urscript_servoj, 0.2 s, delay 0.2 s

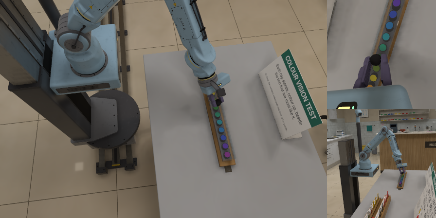R joints 1 41 -33 112 -73 4 -68, 546 -308 78, 28 -56 -78, -89 -45 0, 23. Torso joints 523. Base. Camera 320 -659 837, 4 42 -91, 99 -13 -2
servoj([0.0234, 0.7235, -0.5696, 1.9515, -1.2805, 0.0766, -1.1882])
rq_move(174)
set_torso([0.523])
set_base([0.000, 0.000, 0.0000])

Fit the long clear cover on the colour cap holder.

servoj([0.0012, 0.7391, -0.6026, 1.9539, -1.2785, 0.0491, -1.1632])
rq_move(255)
